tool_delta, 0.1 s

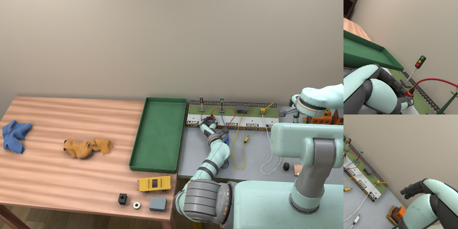R 316 909 718, 0 100 0, 11 0 99, 81, tips 13 -10 103, 18 89 104, 3 90 105. L 52 1193 956, 37 19 91, 93 1 -38, 6, tips 17 -30 104, 14 -49 105, 5 -49 105. Camera 1236, -8 77 64, 99 11 0

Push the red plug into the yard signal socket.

R500501500 L502500501500500499494t500476489i503517492m499512494
